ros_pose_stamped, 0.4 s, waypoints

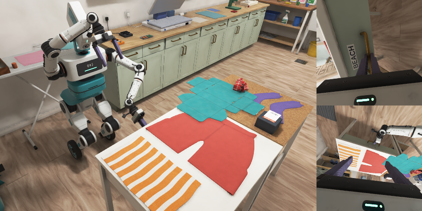R 491 -18 531, 52 9 -85, -18 98 0, 128. L 710 82 36, 86 1 -50, -50 -1 -86, 12. Base. Camera 1545 -697 1099, -57 58 -59, 70 71 3
right_pose: {position: {x: 0.4913, y: -0.0179, z: 0.5306}, orientation: {x: -0.086, y: 0.958, z: 0.024, w: 0.274}}
right_gripper: {position: 0.1280}
left_pose: {position: {x: 0.7097, y: 0.0816, z: 0.0360}, orientation: {x: -0.616, y: 0.611, z: -0.351, w: 0.353}}
left_gripper: {position: 0.0117}
base: {forward: 0.0000, left: 0.0000, turn_left: 0.000}

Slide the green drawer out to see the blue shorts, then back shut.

right_pose: {position: {x: 0.4919, y: -0.0180, z: 0.5303}, orientation: {x: -0.083, y: 0.959, z: 0.024, w: 0.271}}
left_pose: {position: {x: 0.7116, y: 0.0816, z: 0.0360}, orientation: {x: -0.614, y: 0.612, z: -0.350, w: 0.354}}
left_gripper: {position: 0.0000}
base: {forward: 0.0007, left: 0.0001, turn_left: 0.000}
